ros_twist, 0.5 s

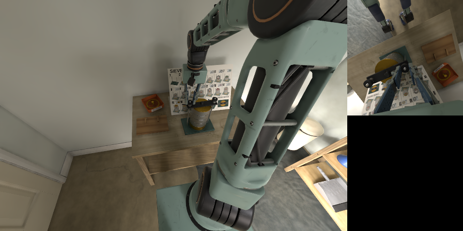R 464 -47 232, 0 0 -100, 15 99 0, 25. Base. Head -10 50. Camera -4 122 692, 63 -11 -77, -17 -98 0

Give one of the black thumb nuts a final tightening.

twist: {linear: {x: 0.000, y: 0.001, z: 0.000}, angular: {x: -0.01, y: 0.00, z: -2.25}}
gripper: {position: 0.015}
cmd_vel: {linear: {x: 0.000, y: 0.000}, angular: {z: 0.000}}
head: {pan: 0.00, tilt: 0.00}
